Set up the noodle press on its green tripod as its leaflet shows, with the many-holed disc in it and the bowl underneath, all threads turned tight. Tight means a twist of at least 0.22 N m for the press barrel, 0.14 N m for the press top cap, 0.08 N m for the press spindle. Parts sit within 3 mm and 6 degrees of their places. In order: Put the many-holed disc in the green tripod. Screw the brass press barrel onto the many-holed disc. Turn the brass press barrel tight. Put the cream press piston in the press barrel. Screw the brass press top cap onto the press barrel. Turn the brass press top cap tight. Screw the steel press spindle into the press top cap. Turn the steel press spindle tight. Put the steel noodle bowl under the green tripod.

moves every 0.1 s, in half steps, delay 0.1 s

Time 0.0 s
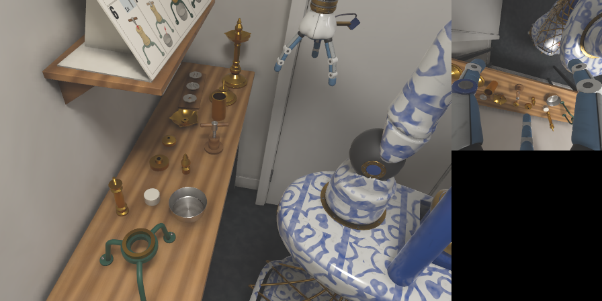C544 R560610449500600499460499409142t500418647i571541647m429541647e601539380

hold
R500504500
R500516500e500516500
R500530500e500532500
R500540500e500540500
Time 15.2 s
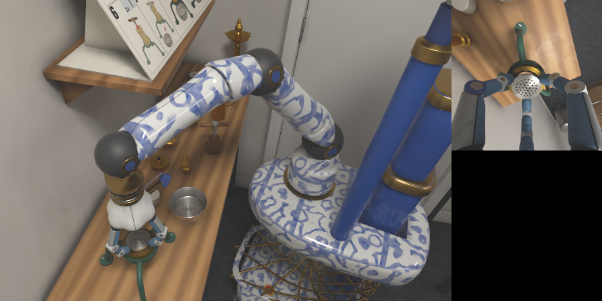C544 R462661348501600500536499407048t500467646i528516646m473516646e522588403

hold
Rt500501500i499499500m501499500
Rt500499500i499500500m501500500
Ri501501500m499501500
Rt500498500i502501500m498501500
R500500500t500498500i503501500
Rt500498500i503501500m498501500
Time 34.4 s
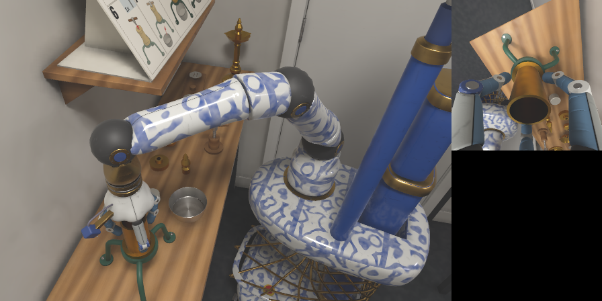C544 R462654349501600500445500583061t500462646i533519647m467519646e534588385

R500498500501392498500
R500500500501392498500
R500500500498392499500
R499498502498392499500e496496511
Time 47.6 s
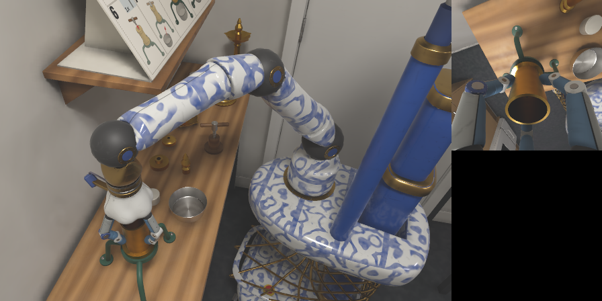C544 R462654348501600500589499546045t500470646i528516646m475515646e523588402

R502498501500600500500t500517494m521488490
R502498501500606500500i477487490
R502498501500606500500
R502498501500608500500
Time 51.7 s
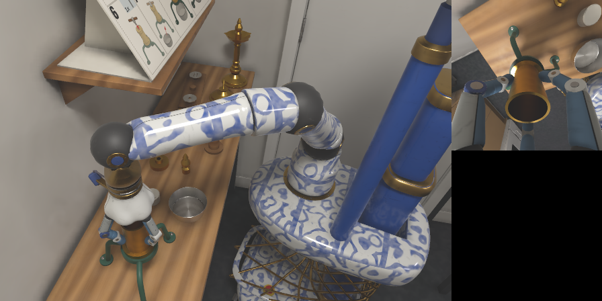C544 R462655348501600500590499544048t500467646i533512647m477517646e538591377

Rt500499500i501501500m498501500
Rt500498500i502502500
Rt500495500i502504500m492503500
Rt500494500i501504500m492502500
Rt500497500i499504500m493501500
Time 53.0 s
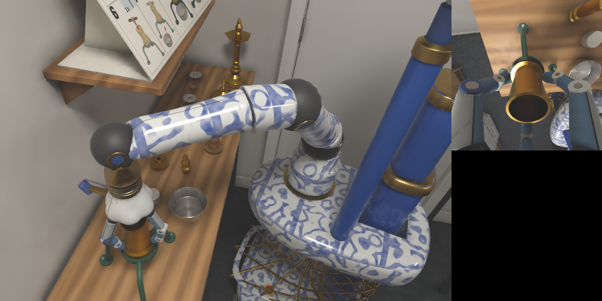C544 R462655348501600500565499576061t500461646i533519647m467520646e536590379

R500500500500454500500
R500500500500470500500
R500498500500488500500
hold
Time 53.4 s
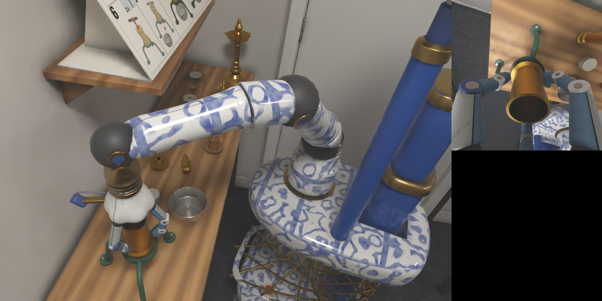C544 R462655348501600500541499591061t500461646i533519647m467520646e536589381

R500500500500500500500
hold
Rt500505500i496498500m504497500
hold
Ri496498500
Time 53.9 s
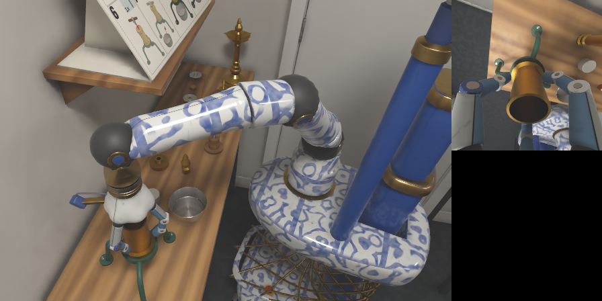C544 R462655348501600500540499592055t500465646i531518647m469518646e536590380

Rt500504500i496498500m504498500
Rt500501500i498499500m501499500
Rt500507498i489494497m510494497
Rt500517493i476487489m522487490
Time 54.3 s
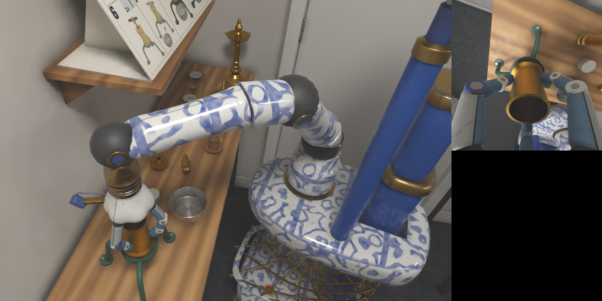C544 R462655349501600500540499592050t500467646i530517647m472516646e536590381

Rt500527488i465480480m532481481
R502498501500508500500t500525489m531483482
R502498501500522500500t500523490i468482482m530484483
R502498501500536500500i468483483m528484484
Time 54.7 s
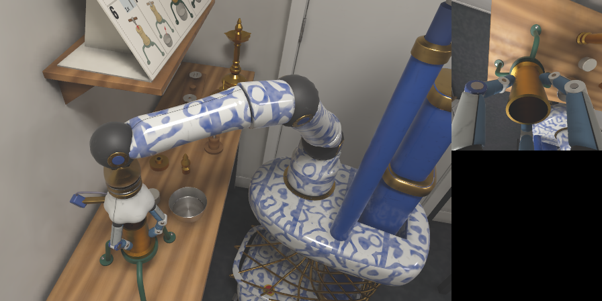C544 R462655348501600500547499588045t500470645i530514646m476515645e536590380

R500498500500544500500t500522491i468486484m525483485
R500498500500548500500t500521491i467489484m522482486
R500498500500550500500t500520492i466493485m520479487
R501498503500546500500i465496486m517477488
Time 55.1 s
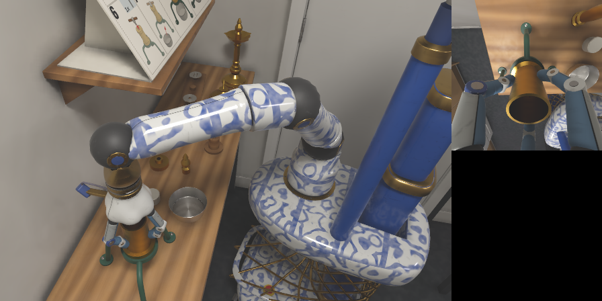C544 R462655348501600500570499571045t500470645i533509646m480520645e536590379

R502498501500538500500t500519492i465497486m516476488
R502498501500526500500
Ri465498486
Rm516476488
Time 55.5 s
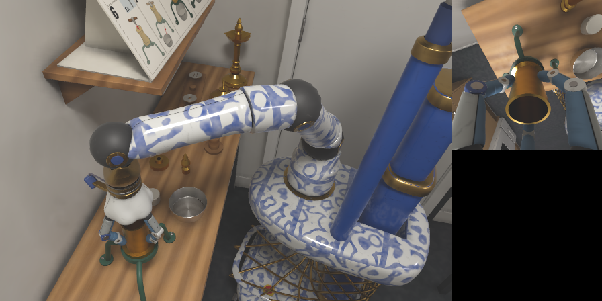C544 R462655348501600500585499553045t500470645i531510646m478518645e537591378

Ri464499485m516475487
hold
Rt500510497i480499495m511489495
Rt500499500i500499500m501501500
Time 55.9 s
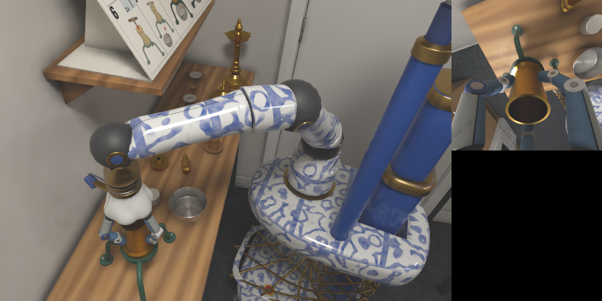C544 R462655348501600500585499553046t500469645i531511646m477518645e537591378

Ri501500500m500501500
Rt500499500i501501500m499501500
Rt500499500i501502500m499501500
Rt500498500i501502500m498501500
Rt500497500i502503500m497502500
Rt500497500
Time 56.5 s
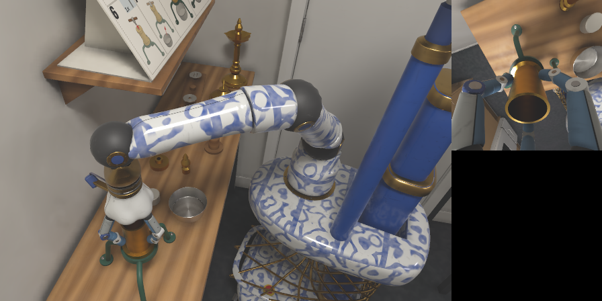C544 R462655348501600500585499552051t500466646i534511646m476519646e537591378

Ri501502500m496502500
Ri499503500m495500500
Rt500499500i498504500m495499500
Rt500499501i498504500m496498501
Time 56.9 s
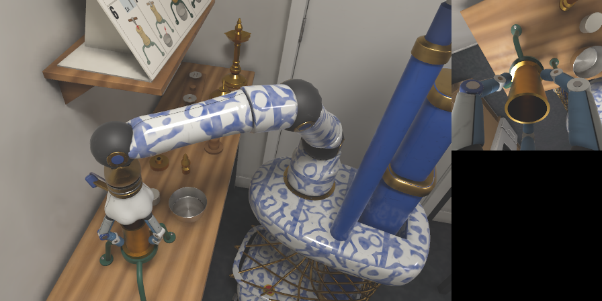C544 R462655348501600500585499552058t500463646i535514646m472521646e537591378

Rt500499501i499503500m497499501
hold
Ri500501500
R500488500t500499500i500501500m499500500
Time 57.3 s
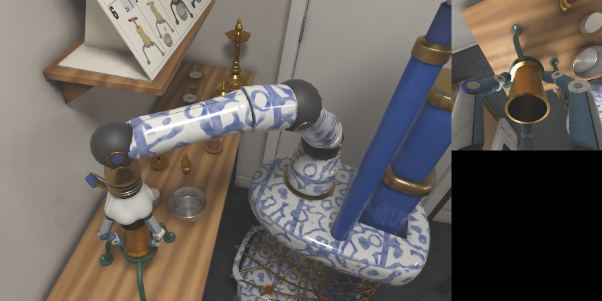C544 R462655348501600500585499552060t500462647i533518646m467520647e537591378

R500472500
R501460503
R503452503500498500500
R506448506500492500500
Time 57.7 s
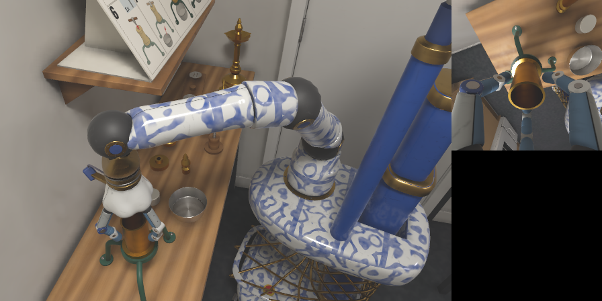C544 R462647349501600500585499553061t500461647i533519646m466520647e537590380

R513442511500482500500
R522446516500474500500
R528458523500468500500
R532474524500464500500e532474518
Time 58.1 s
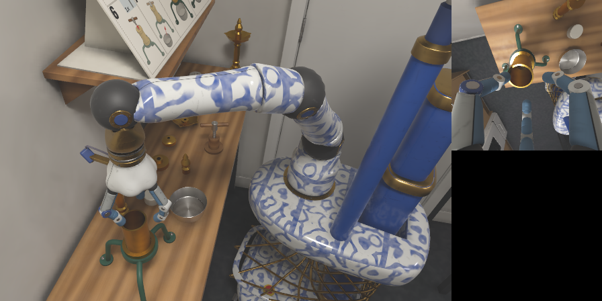C544 R466637351501600500576500565062t500461647i533519646m466520647e538587383

R531480526501462498500e533474520
R533484527501462498500e533472527
R536488530500464500500
R542490532500464500500
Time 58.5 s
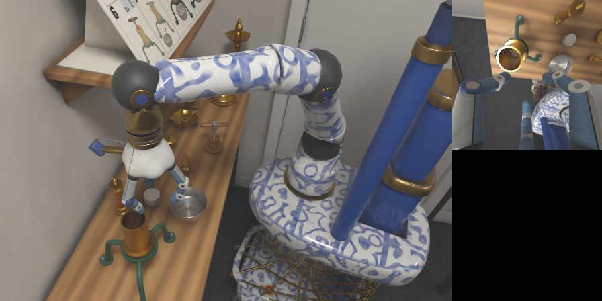C544 R473633357501600500555500584062t500461647i533519646m466520647e546580388

R544492537502462501500
R546492542503462499500
R548492545501464498500
R547492551500464500500
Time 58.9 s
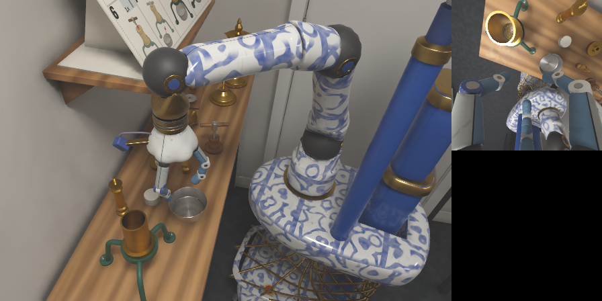C544 R483631366501600500529500596062t500461647i533519646m466520647e555573398

R552490557500464500500
R552486563501464498500
R552484568501466498500
R548484562501472498500
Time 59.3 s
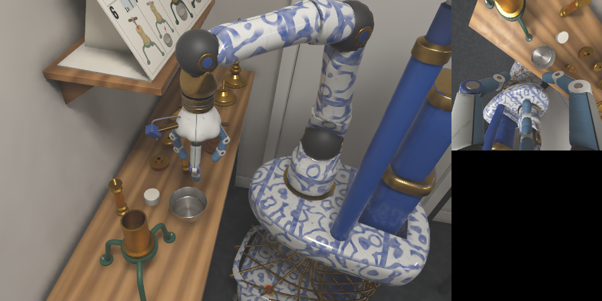C544 R496628380500600500498500600062t500461647i533519646m466520647e567567420

R537488545503480499500
R520492526503488499500
hold
R501500503
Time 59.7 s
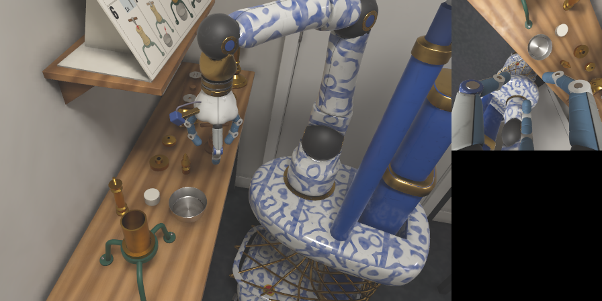C544 R501626387500600500488500599062t500461647i533519646m466520647e571567428

R500500500500500500500
hold
hold
B499501500
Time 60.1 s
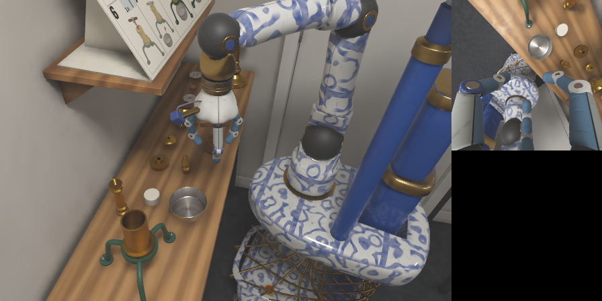C544 R501626387500600500488500599062t500461647i533519646m466520647e571567428

B497505500
B494509500
B491514500
B488519500
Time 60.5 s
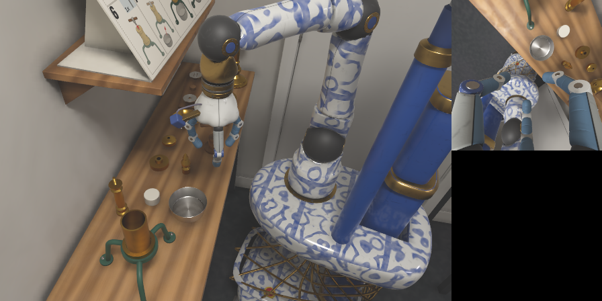C544 R501627384501600500488500599062t500461647i533519646m466520647e571567426

B485524500
B483527500
B481530500
B479532501
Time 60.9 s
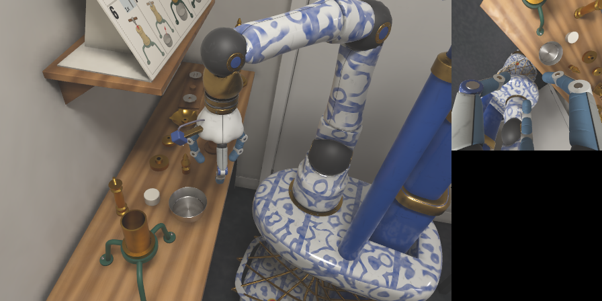C544 R503626371501600500488500599062t500461647i533519646m466520647e573567414

B478534501
B477536500
B476537500
B476537500
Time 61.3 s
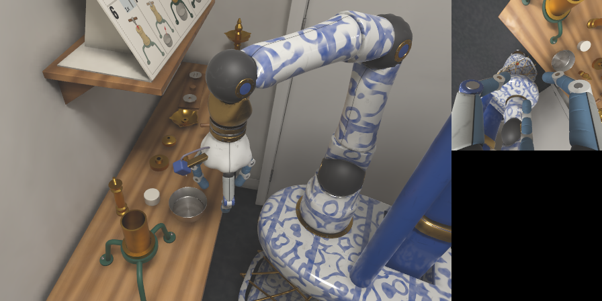C544 R506626353501600500488500599062t500461647i533519646m466520647e576567397

B477536500
B478535500
B479533501
B480530501
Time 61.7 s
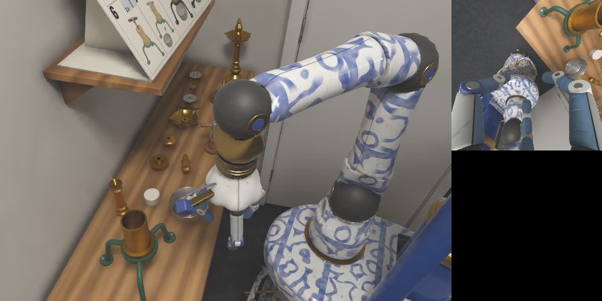C544 R509626334501600500488500599062t500461647i533519646m466520647e578567378

R500500500 B482527500
B485523500
B488519500
B491515500
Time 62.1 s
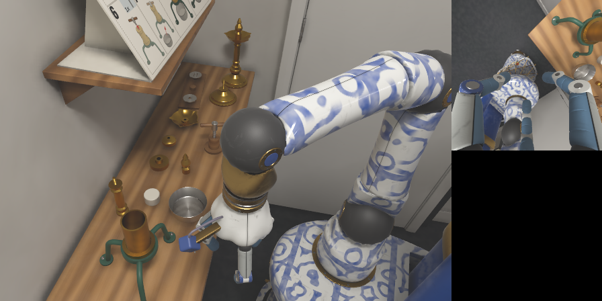C544 R512627320501600500487500599062t500461647i533519646m466520647e581567361

B494510500
B497505500
hold
hold
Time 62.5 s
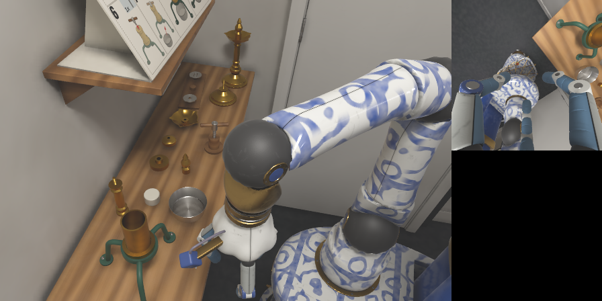C544 R512627317500600500487500599062t500461647i533519646m466520647e582567358

R497502501
R489510513500492500500
R477522528500484500500
R463534544500476500500
